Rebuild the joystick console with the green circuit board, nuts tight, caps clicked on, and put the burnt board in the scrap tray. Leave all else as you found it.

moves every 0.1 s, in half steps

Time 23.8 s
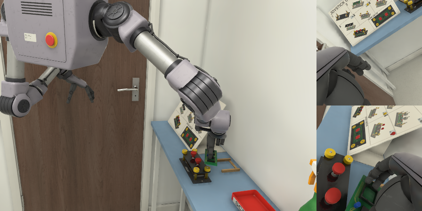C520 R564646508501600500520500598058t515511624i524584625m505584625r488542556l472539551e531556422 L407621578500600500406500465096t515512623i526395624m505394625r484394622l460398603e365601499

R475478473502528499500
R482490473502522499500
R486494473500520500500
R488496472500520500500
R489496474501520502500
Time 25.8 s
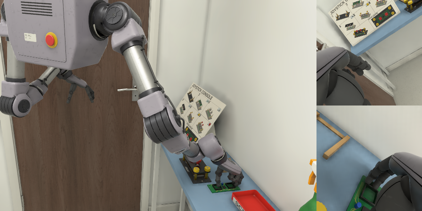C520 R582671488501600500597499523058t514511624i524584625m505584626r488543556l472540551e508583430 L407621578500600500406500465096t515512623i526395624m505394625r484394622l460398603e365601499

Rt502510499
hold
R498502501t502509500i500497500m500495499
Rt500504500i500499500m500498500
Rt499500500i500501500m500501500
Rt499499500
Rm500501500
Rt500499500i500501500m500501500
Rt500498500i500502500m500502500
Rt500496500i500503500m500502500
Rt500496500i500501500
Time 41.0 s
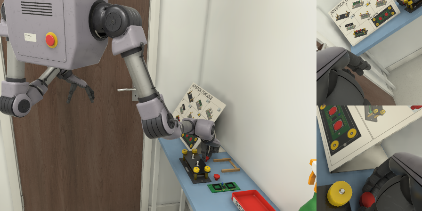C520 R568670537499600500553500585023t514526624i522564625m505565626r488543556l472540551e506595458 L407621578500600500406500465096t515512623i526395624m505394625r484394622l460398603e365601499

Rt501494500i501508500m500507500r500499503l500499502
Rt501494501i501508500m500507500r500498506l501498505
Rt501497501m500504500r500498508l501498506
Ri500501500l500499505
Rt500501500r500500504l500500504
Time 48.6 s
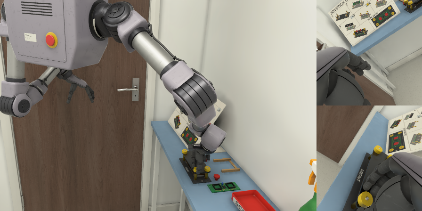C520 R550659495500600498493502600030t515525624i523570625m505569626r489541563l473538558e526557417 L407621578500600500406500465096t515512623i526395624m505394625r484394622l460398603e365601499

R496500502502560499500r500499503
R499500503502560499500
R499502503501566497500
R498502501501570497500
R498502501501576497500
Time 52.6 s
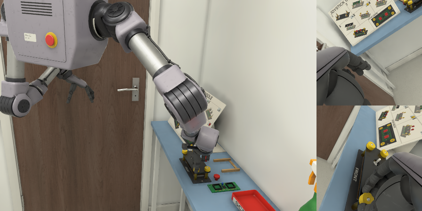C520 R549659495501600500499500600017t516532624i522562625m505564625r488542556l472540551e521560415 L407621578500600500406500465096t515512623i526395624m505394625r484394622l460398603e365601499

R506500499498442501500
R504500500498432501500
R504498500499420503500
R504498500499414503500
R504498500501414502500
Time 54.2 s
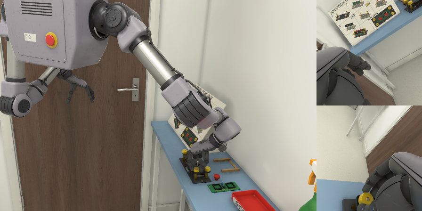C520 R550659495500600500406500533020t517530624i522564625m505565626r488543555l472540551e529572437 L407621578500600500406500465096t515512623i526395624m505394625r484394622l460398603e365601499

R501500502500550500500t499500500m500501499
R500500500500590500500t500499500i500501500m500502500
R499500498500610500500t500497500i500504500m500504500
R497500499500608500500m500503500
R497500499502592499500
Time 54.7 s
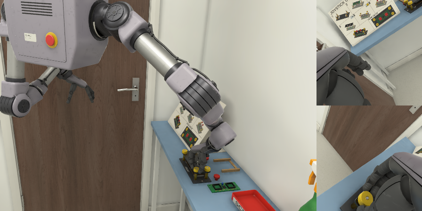C520 R550659495500600499455501589027t516527624i522568625m505568625r488543555l472540551e531558424 L407621578500600500406500465096t515512623i526395624m505394625r484394622l460398603e365601499

R497500499502570499500t500498500r500499503l500499502
R496500502502562499500t499499500r500499505l500499504
R497500504502560499500t499499500r500499505l501498505
R496500502502560499500t499499500r500499505l500499505
R498500501501560497500r500499505l500499504
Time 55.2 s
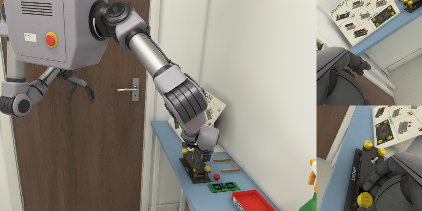C520 R550659496499600499515501599029t515525624i522569625m505569625r488542561l473538556e519561414 L407621578500600500406500465096t515512623i526395624m505394625r484394622l460398603e365601499

R498502501501564497500r500498504
R498502501501570497500r500499503
R498502501501576497500l500500501
R501502502501590497500
R502502504499604498500
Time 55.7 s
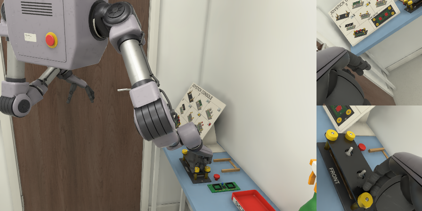C520 R550659496499600500575501566029t515525624i522569625m505569625r489540566l473537559e500574414 L407621577500600500406500465096t515512623i526395624m505394625r484394622l460398603e365601499

R502502504499612498500
R501500502499614498500
R501500502499612498500
R501500502497616499500
R501500502497616499500
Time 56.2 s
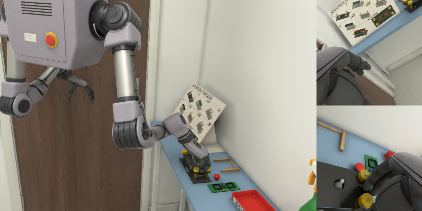C520 R550659496499600501595501468029t515525624i522569625m505569625r489541566l473537560e485593435 L407621578500600500406500465096t515512623i526395624m505394625r484394622l460398603e366601499

R501498502497608499500
R500498500496570500500
R499500498496528500500
hold
hold
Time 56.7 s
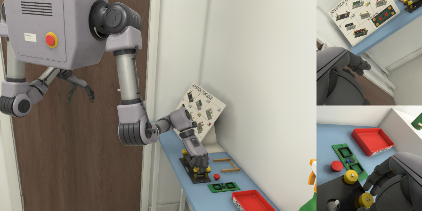C520 R550659496500600500565500424029t515525624i522569625m505569625r489541566l473537560e487598449 L407621577500600500406500465096t515512623i526395624m505394625r484394622l460398603e365601499

Rt500501500i500499500m500499500
R501500502500498500500t500505500i500495500m500496500
R500500500
R499500498500498500500t500505500i500495500m500496500
Rt500504500i500495500m500495500
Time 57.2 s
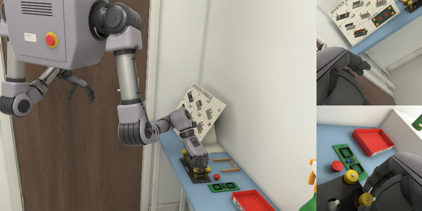C520 R550659496500600500566500425021t515529624i522564625m505565625r489541566l473537560e487598449 L407621578500600500406500465096t515512623i526395624m505394625r484394622l460398603e365601499

R500500500500496500500t500499500i500495500m500499500
R498500501500492500500t500504499i500498499m500499499
R498500501501458502500t501512497i500496498m500495498r500500498l500500498
R498500501501420502500t502519494i499492497m500492497r500500497
R499500498500400500500t502519494i499490497m500490496l500500497
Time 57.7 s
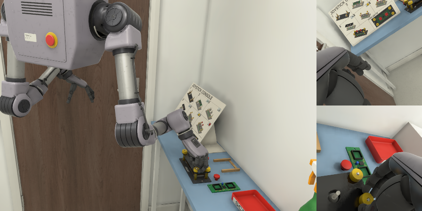C520 R550659496499600500586501450017t515531624i522563625m505564625r489541564l473537558e485596441 L407621578500600500406500465096t515512623i526395624m505394625r484394622l460398603e365601499

R499500498500396500500i499489497m500490496r500500497
R499498498502394499500i499490497r500500497l500500498
R499498498502394499500l500500498
R499500498502392499500t501519493r500500497l500500498
R501500497503396501500
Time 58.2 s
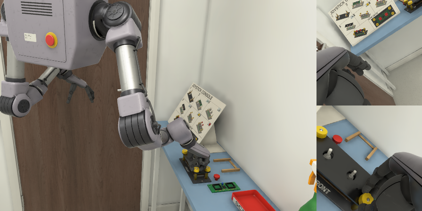C520 R550659496501600499590500544017t516531624i522562625m505563625r489541560l473537555e493581418 L407621578500600500406500465096t515512623i526395624m505394625r484394622l460398603e365601499

R501498497501400502500r500501497l500501498
R501498497501410502500
R501498497501420502500
R504498498501430502500t501519494r500501499l500501498
R504500498501436502500
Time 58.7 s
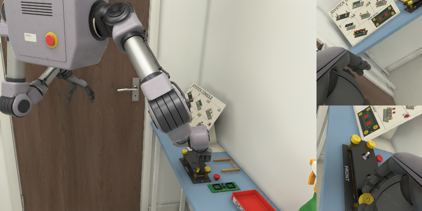C520 R549659496500600500529500596017t515531624i522562625m505563625r488542557l473539552e513565413 L407621578500600500406500465096t515512623i526395624m505394625r484394622l460398603e365601499

R504500498500438500500
R504500498498442501500
R504500498498440501500
R504500498498432501500
R504498500499422503500
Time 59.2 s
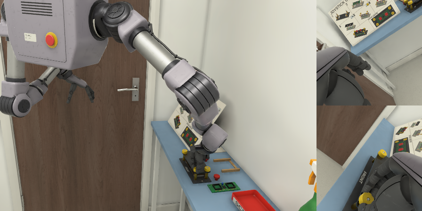C520 R550659495502600500470501595016t515532624i522563625m505563625r488542556l472539551e530556421 L407621578500600500406500465096t515512623i526395624m505394625r484394622l460398603e365601499

R504498500499418503500
R504498500501416502500
R504498500499414503500
R504498503498412501500
R504498503498430501500
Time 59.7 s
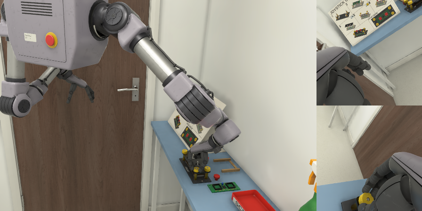C520 R550659495501600501411500546017t515532624i522563625m505564625r488542556l472539551e530569434 L407621578500600500406500465096t515512623i526395624m505394625r484394622l460398603e366601499

R502498504498466501500
hold
hold
hold
R501500502t500509497i500495498m500495498
R501500502500502500500t500501500i500499500m500499500
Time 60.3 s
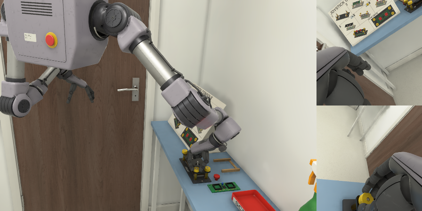C520 R550659495500600500405500532017t515531624i522563625m505564625r488542556l472539551e529572437 L407621577500600500406500465096t515512623i526395624m505394625r484394622l460398603e365601499

R501498502500504500500t500499500i500501500m500501500
R501498502500510500500
R501500502500548500500t500500499i500501500m500501500
R500500500500590500500t500499500i500501500m500501500
R499500498500610500500t500496500i500505500m500505500
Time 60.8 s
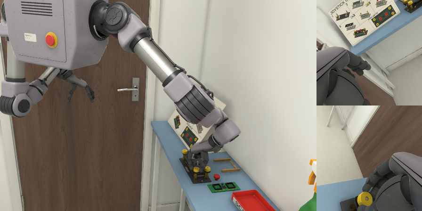C520 R550659495500600500422501563022t515529624i522566626m505565625r488542556l472539551e531565430 L407621578500600500406500465096t515512623i526395624m505394625r484394622l460398603e365601499

R497500499500610500500t500495500i500505500m500504500r500498504l500499504
R497500499502592499500t500496500r500499505l500498505
R497500499502572499500i500501500r500499505l500499506
R498500501502562499500r500499506l500500504
R498500501502560499500l500500503
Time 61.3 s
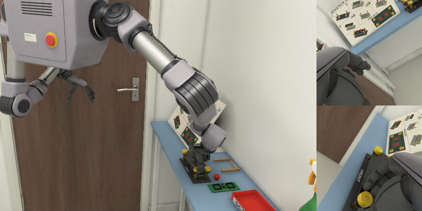C520 R550659495500600499491501600031t515524624i523570626m505569625r489541563l473538557e527557418 L407621578500600500406500465096t515512623i526395624m505394625r484394622l460398603e365601499

R496500502502560499500
R496502502502560499500
R496502502501566497500
R498502501501572497500
R498502501501576497500
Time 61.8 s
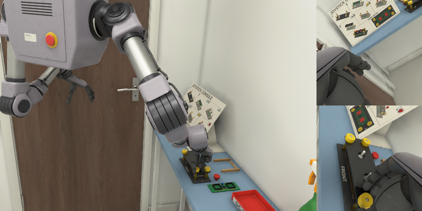C520 R550659496499600500550501587031t515524624i523570626m505569625r489540566l473538559e508568412 L407621578500600500406500465096t515512623i526395624m505394625r484394622l460398603e365601499

R501502502499590498500
R502502504499604498500
R502500504501612497500
R501500502499616498500
R501500502497616499500
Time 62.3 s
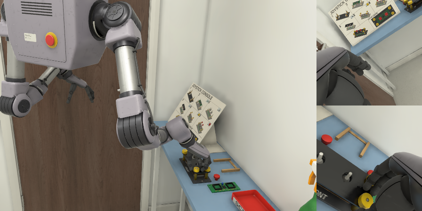C520 R550659496499600501600501509031t515524624i523570626m505569625r489540566l473538559e488587424 L407621577500600500406500465096t515512623i526395624m505394625r484394622l460398603e366601499

R501500502497612499500
R503500501497614499500
R502500499497610499500
R501498502496572500500
R498500501496530500500
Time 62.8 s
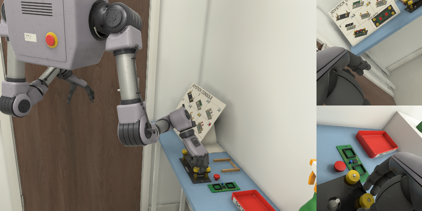C520 R551659497500600501567501426031t515524624i523570626m505569625r489540566l473538559e487598448 L407621578500600500406500465096t515512623i526395624m505394625r484394622l460398603e366601499

hold
R499500498
hold
hold
R499500498500498500500t500503500i500496500m500497500
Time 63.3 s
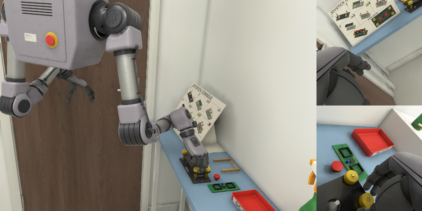C520 R550659496500600500565500424031t515524624i523570626m505569625r489540566l473538559e488598449 L407621578500600500406500465096t515512623i526395624m505394625r484394622l460398603e365601499

Rt500504500i499494500m500495500
R500500500500498500500t500504500i499494500m500495500
R500500500500498500500t500504500i499494500m500495500
R500500500500498500500t499504500i499494500m500499500
R498500501500496500500t499504500i500499499
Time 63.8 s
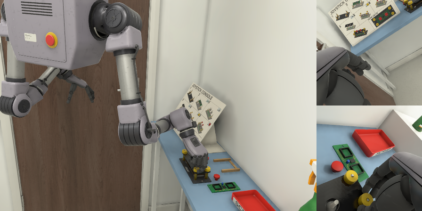C520 R551659496500600500567500425020t515529624i522563626m505564626r489540566l473538559e487598448 L407621577500600500406500465096t515512623i526395624m505394625r484394622l460398603e365601499

R498502501500478500500t500503499i500497499m500497499
R498502501500438500500t501510497i499493497m500493497r500501498l500500499
R497500499500406500500t502516495i499488497m500489496r500500497l500500497
R497500499502398499500t502518494i499488496m500489496r500500497
R497500499503394501500r500500497
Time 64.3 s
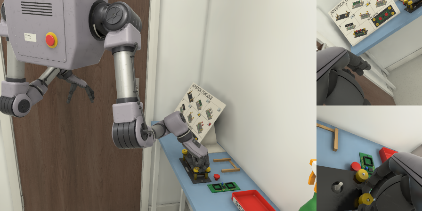C520 R550659496500600499597500477017t516530624i522561625m505563625r489540563l473538557e485593433 L407621578500600500406500465096t515512623i526395624m505394625r484394622l460398603e365601499

R496500497501396502500r500500497l500500498
R498500496501396502500t501518494r500500497l500500498
R498500496503394501500r500501497l500500498
R498500496503400501500r500501497l500501498
R500500496501404502500
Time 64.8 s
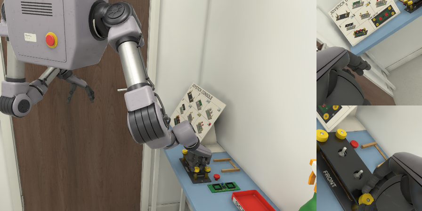C520 R550659496500600499573500568017t516530624i522561625m505563625r488541558l473538554e500575414 L407621578500600500406500465096t515512623i526395624m505394625r484394622l460398603e365601499

R500500496501414502500
R503498496501424502500r500501499l500501498
R503498496500430500500
R503500496500436500500
R503500496498442501500
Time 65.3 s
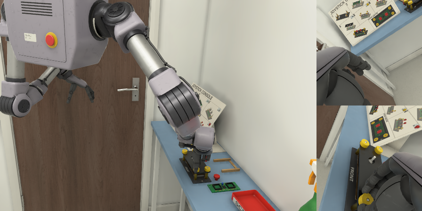C520 R549659496501600500512500599017t516530624i522561625m505563625r488542557l472539551e519561414 L407621578500600500406500465096t515512623i526395624m505394625r484394622l460398603e365601499

R504500495498440501500
R504500495498438501500
R505500497499428503500
R504498498499416503500
R504498498499414503500
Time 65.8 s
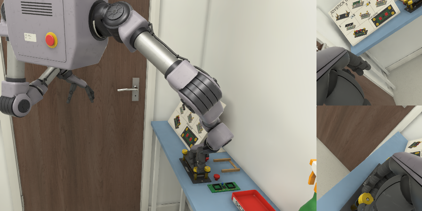C520 R550659495501600500449500586017t516531624i522562625m505563625r488542557l472539551e532557424 L407621578500600500406500465096t515512623i526395624m505394625r484394622l460398603e365601499

R504500500498416501500
R504498500498414501500
R504498500498418501500
R504498500498448501500
hold
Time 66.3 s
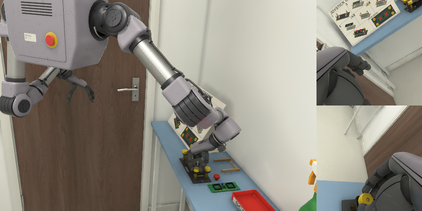C520 R550659495500600501406500533017t516531624i522562625m505563625r488542557l472539551e529571437 L407621578500600500406500465096t515512623i526395624m505394625r484394622l460398603e366601499

R503500501
hold
Rt500513496i499491497m500493497r500501499l500501500
Rt500505499i500497499m500497499r500500499
R503498501500502500500t500499500i500501500m500501500r500499500l500499500
Rr500499501l500499500
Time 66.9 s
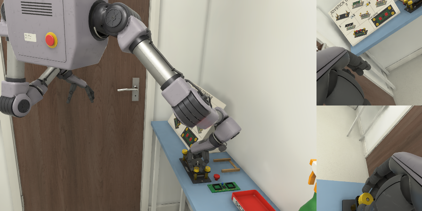C520 R550659495500600500405500533020t516530624i522564626m505565626r488542556l472539551e529572437 L407621578500600500406500465096t515512623i526395624m505394625r484394622l460398603e365601499

R503500501500510500500t500499500
R501500502500550500500t500499500i500501500m500500499
R500500500499590498500t500497500i500502500m500503500
R499500498500608500500t500495500i501506500m500505500r500499503l500499502
R497500499500608500500t499496500i501505499m500504500r500499505l500499505
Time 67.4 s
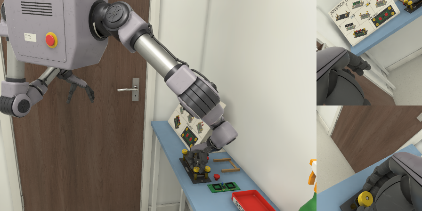C520 R550659495500600499446501584028t516525624i522568626m505568625r488541558l473538552e531560426 L407621577500600500406500465096t515512623i526395624m505394625r484394622l460398603e365601499

R497500499500590500500i500503499r500499506l500499506
R497500499502574499500r500499506l500499505
R498500501504562498500i500499500l500500503
R496500502504558498500l500500502
R496500502502558499500r500500501
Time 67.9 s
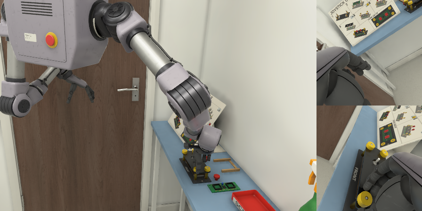C520 R550659495500600499508501600030t515524624i523569625m505570625r489540565l473538559e523558416 L407621578500600500406500465096t515512623i526395624m505394625r484394622l460398603e365601499

R496500502502560499500
R496502502502566499500
R498502501502572499500
R499502503501576497500
R499502503499590498500
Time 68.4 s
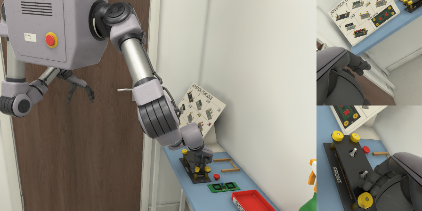C520 R550659496499600500568501573030t515524624i522569625m505570625r489540566l473538559e504571412 L407621577500600500406500465096t515512623i526395624m505394625r484394622l460398603e365601499

R499502503499604498500
R502500504499610498500
R502500504499614498500
R501500502499616498500
R501500502497614499500
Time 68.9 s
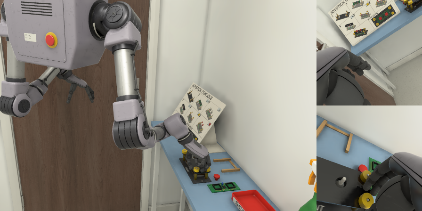C520 R550659496499600501598501479030t515524624i522569625m505570625r489540566l473538559e486590429 L407621578500600500406500465096t515512623i526395624m505394625r484394622l460398603e366601499

R503500501497614499500
R501498502497610499500
R500498500496570500500
R500500500496526500500
hold
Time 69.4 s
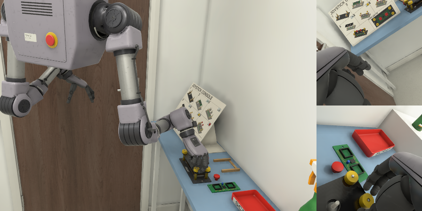C520 R551659496500600500566500425030t515524624i522569625m505570625r489540566l473538559e487598449 L407621578500600500406500465096t515512623i526395624m505394625r484394622l460398603e365601499

hold
Rm500499500
Rt500504500i500496500m500495500
R497500499501498502500
Rt500504500i500496500m500495500
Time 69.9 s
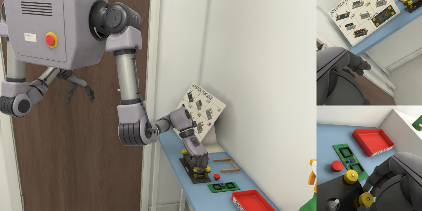C520 R550659496499600500566500425024t515527624i522566625m505566625r489540566l473538559e487598449 L407621578500600500406500465096t515512623i526395624m505394625r484394622l460398603e365601499

R499500498500498500500t500503500i500496500m500499500
R500500500500496500500t500503500i500496500m500500499
R498500501500492500500t500503500i500496500
R498500501500460500500t500504500i500501500
R498502501500420500500t500505499i500497499m500497500
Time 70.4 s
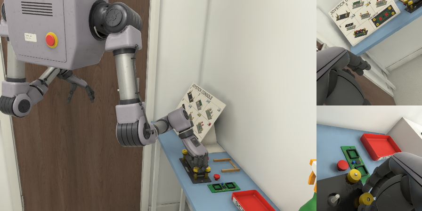C520 R550659497499600500581500441020t515531624i522565626m505566625r489540566l473538559e486597445 L407621578500600500406500465096t515512623i526395624m505394625r484394622l460398603e365601499

R498500496500398500500t501511496i499492497m500493498r500500497l500500498
R498500496500392500500t501517494i499489497m500489497
R498500496502394499500r500500497l500500497
R498498496503394501500t500518494r500500497
R500498496501396502500l500500498
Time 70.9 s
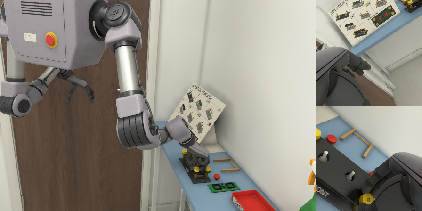C520 R550659496500600499594501535016t516531624i522562625m505564625r489540561l473538556e490584421 L407621578500600500406500465096t515512623i526395624m505394625r484394622l460398603e365601499

R500500496501396502500r500500497l500500498
R500500496503398501500r500501497l500500498
R502498495503406501500
R503498496502418499500r500501498l500501498
R503498496500426500500
